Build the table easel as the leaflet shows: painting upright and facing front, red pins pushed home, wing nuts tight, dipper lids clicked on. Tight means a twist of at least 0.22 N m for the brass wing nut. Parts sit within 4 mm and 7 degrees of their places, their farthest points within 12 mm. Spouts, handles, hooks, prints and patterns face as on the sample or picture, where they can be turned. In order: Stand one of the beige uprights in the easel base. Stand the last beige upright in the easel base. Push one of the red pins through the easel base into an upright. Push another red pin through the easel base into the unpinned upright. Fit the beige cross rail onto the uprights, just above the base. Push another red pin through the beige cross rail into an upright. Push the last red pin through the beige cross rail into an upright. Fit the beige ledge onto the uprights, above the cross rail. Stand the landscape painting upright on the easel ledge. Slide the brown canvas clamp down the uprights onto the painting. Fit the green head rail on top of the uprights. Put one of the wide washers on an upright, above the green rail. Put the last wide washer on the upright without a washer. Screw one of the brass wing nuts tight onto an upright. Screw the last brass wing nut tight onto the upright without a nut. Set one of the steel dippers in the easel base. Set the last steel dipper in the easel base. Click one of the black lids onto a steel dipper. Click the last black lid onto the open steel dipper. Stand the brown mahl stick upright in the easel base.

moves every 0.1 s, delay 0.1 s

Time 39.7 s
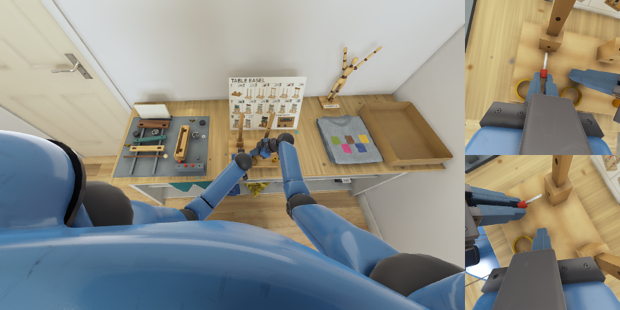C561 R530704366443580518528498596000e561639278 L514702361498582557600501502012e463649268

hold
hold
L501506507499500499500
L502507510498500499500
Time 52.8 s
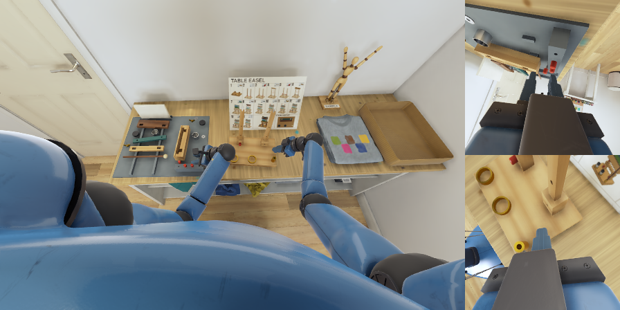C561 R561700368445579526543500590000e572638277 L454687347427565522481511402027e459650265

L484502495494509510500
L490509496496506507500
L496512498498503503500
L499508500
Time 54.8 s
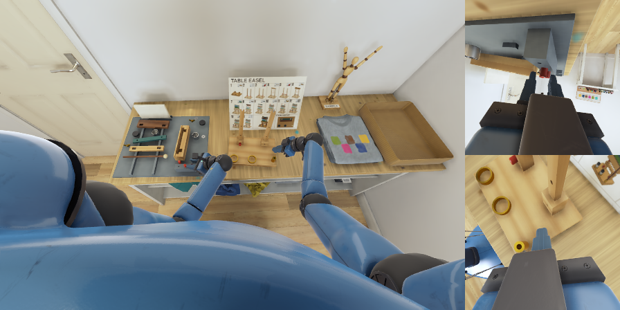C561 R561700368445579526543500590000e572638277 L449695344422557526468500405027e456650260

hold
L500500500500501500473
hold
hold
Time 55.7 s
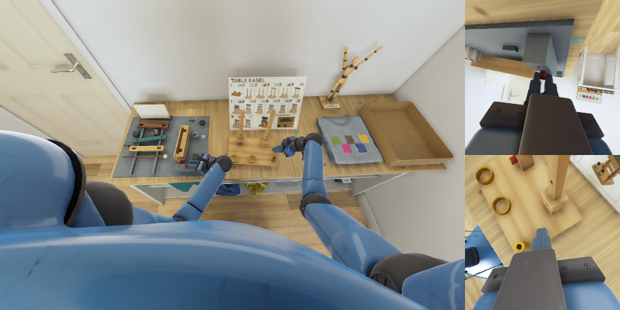C561 R561700368445579526543500590000e572638277 L449696344422557526467500405012e456650260

L500486500
L500477500
L501471500501499499500
L508472503504496496500
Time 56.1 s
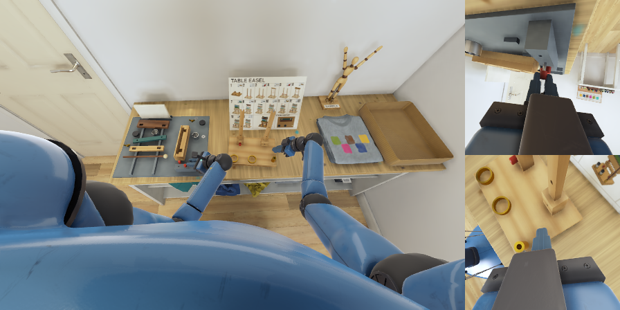C561 R561700368445579526543500590000e572638277 L449690344423557527467500405012e455650259

L517479506507494493500
L523491507509492491500
L526502508510490489500
L527507507510490488500
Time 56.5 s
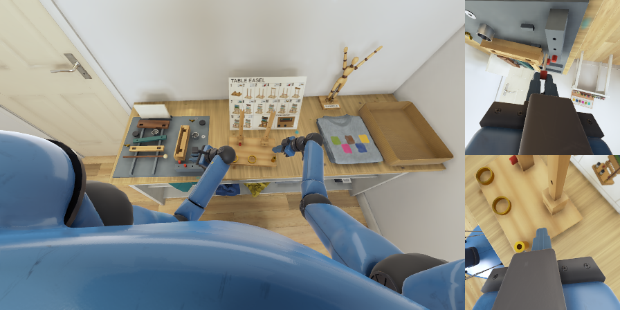C561 R561700368445579526543500590000e572638277 L455682346426562526476512404012e458650263

L529508507510490487500
L529507506510490487500
L529506506510490487500
L530506506510490487500
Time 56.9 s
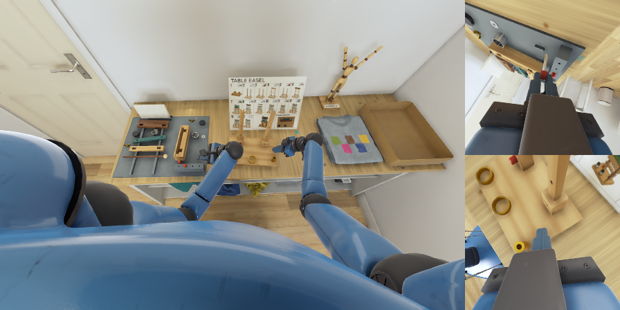C561 R561700368445579526543500590000e572638277 L466684349433570525493528404012e462649268

L530506505510490487500
L530505505509491487500
L530505505509491487500
L531504505510490487500
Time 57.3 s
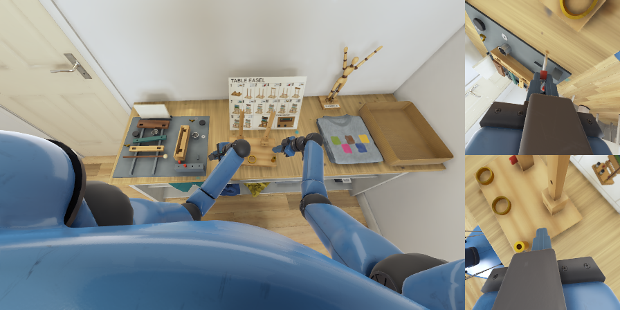C561 R561700368445579526543500590000e572638277 L479687351444578527514541410012e465648272

L531504506509490486500
L530504506509491486500
L530504507509490487500
L529505507508490487500
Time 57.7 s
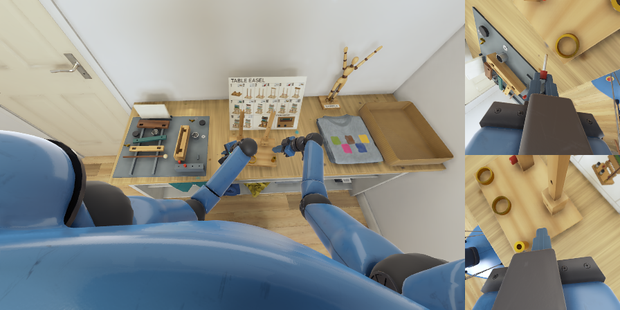C561 R561700368445579526543500590000e572638277 L495689354458585532538549422012e469647274

L529505507508490486500
L529506508508489486500
L528506508507489486500
L528505507507489487500
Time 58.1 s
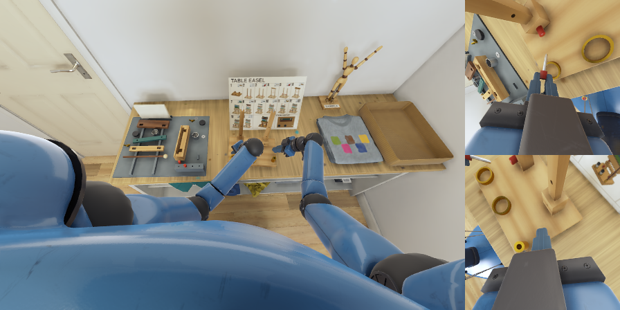C561 R561700368445579526543500590000e572638277 L508692358469588537560548436012e472646277

R500501500 L528505507507489487500
R500505500500501500500 L527505507507489486500
R500509499 L527504506507488486500
R499512497 L527504504507488487500
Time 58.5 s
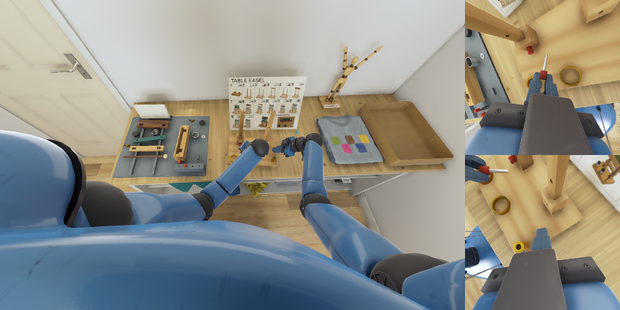C561 R561701368445579527544500590000e572638277 L520694361480589542579540453012e476645279

R500512496 L527503503507489487500
R500511495 L527503502506489486500
R500514494 L528503500506489486500
L529504500506489486500
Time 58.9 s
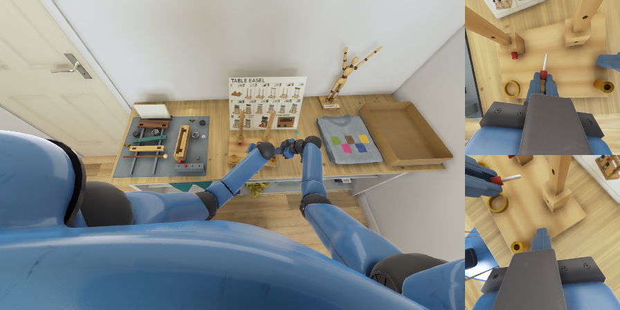C561 R561704368445579528544499590000e572638277 L531696363489587548591528470012e479643280

R500515494498500500500 L529505500506489486500
L528509502505490487500
L525512503504492488500
R499515494 L516514506502495492500
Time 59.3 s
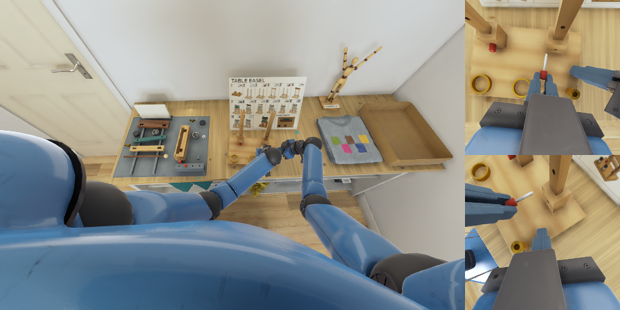C561 R561704368444577529544498590000e572639277 L545698363499583555599508490012e484642281

L508513507501498496500
L503508505
hold
L501501502
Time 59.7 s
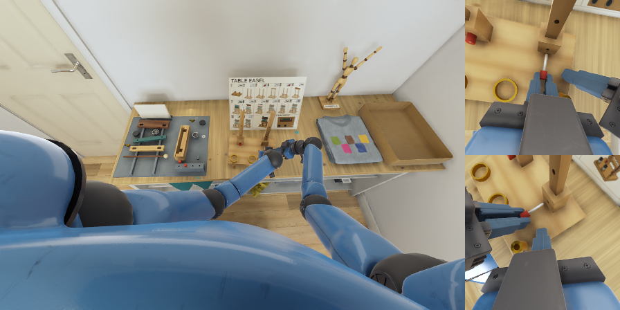C561 R561704368444577529544498590000e572639277 L549703365503582558600500495012e486641282

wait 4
L501501502
L502502503
hold
hold
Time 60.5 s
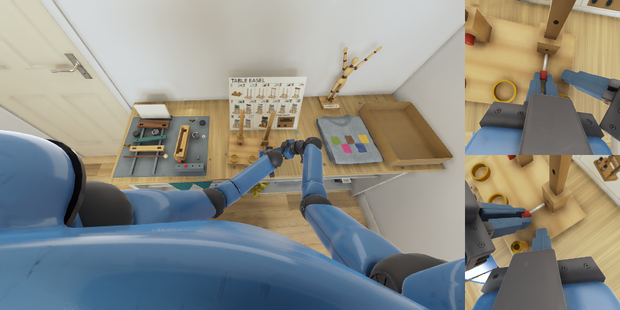C561 R561704368444577529544498590000e572639277 L549703365503582557600500495012e486641283

hold
L501500502499500500500
L500500503498500500500
L500500505498499500500
L501501508
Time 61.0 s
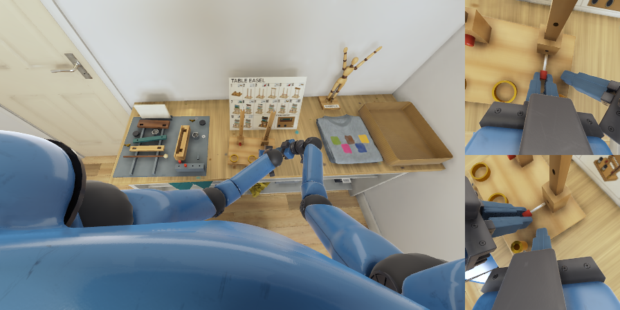C561 R561704368444577530544498590000e572639277 L549703366503583556600500495012e487640283

L501501509
L501501509
L501501510
L502501513
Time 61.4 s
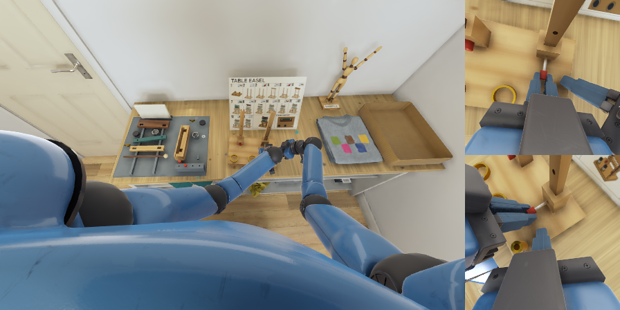C561 R561704368444577530544498590000e572639277 L549703369503583555600500495012e488639286

L502501516
L502501518
L501500519
L501500518
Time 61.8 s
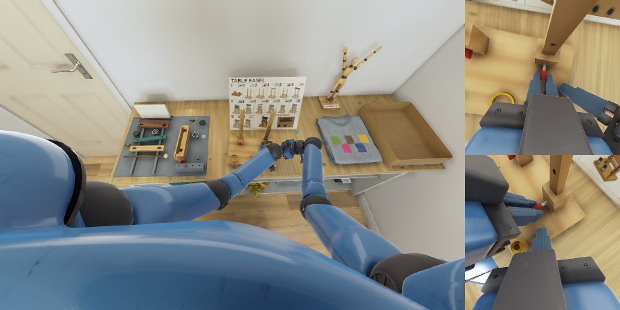C561 R561704369444577530544497590000e572639278 L550703373503583555600500495012e490637289

L502500517
L502500516
L501500512
hold
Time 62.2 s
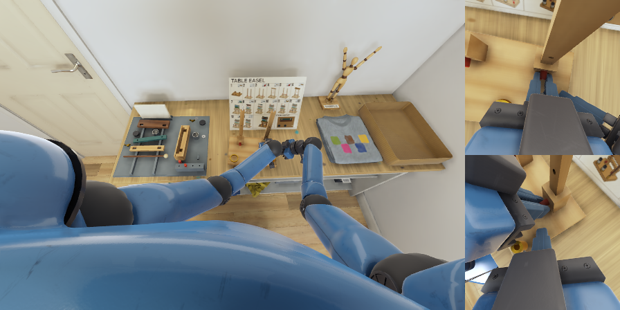C561 R561704369444577530544497590000e572639278 L550703376503584555600500495012e492635292

hold
R500514495 L501500509501500500500
R500513496 L501500508
R500512497 L501500506
R500511498 L501500504501500500515
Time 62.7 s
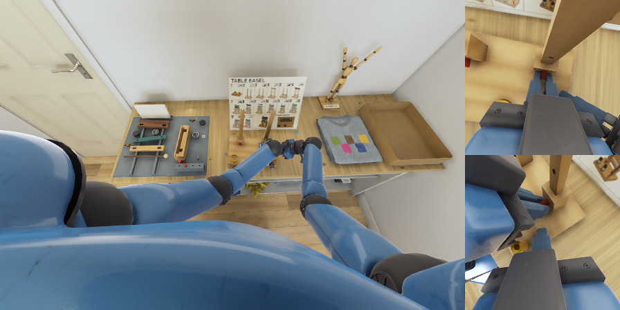C561 R561704369444577530544498590000e572639278 L550703376503584555600500495012e491635292

R500511499
hold
hold
L500501501
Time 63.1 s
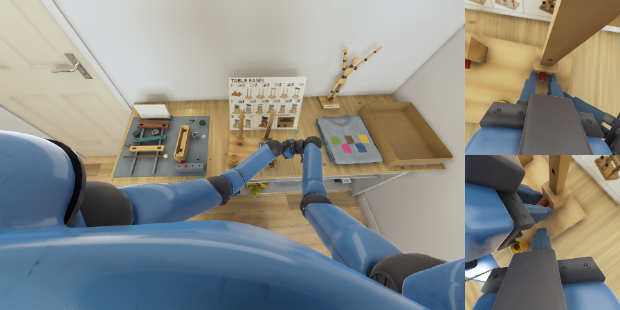C561 R561704368444578528544499590000e572638278 L550703376503583555600500495027e491635292

L500497497
R500509499 L500492491
R500504499 L498484484
R500498499 L492478481499501502518
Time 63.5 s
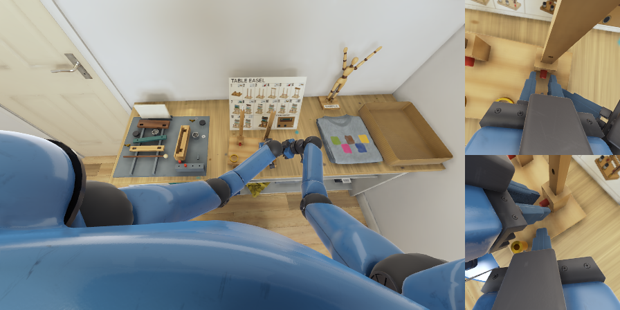C561 R561704368444578528544499590000e572638278 L549701375503583556600500495027e490637289

R500492499 L475480489498503507500
R500487499 L457485498496505512500
R499491499 L448491506494506514500
L446495510494507515500
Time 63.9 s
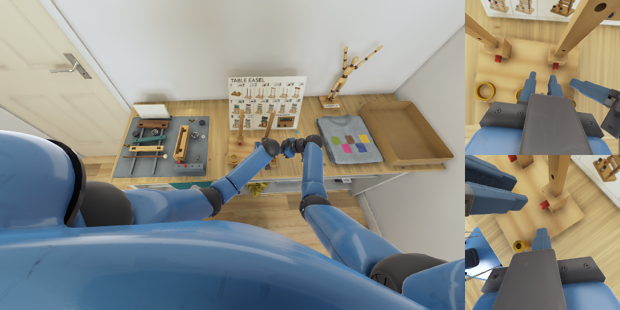C561 R561701367444579527544500590000e571639275 L541693368499584553599507492027e482642283

L447498511493508515500
L449498510491508515500
L453496508491508514500
L456496506491508514500
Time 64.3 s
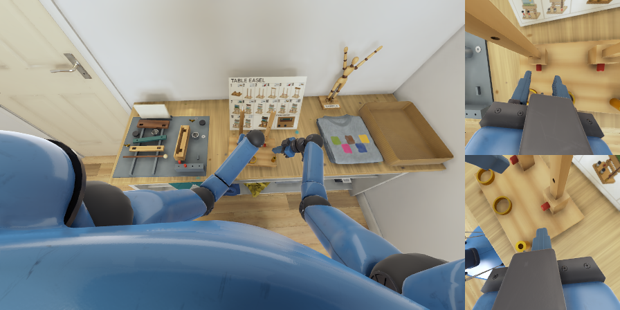C561 R561700367445579527544500590000e571639276 L518691372486588545594526479045e476643284

L457496505491508513500
L459495505490508513500
L461495504489508513500
L462494504489508512500
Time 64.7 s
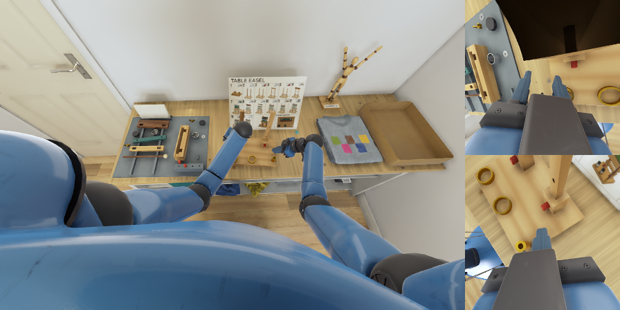C561 R561700367445579527544500590000e571639276 L496689375471590534582541460045e472643287

L461494504489508512500
L460495503489508512500
L459496502488509511500
L457496501488509511500
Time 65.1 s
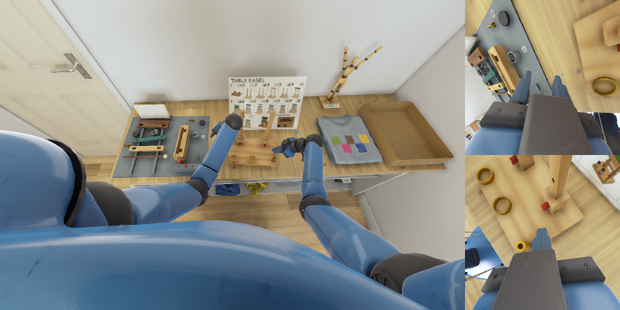C561 R561700367445579527544500590000e571639276 L481686377460589524570546445045e470642291

L455497500488509511500
L452498498488508510500
L450499497487508510500
L448501496487509510500
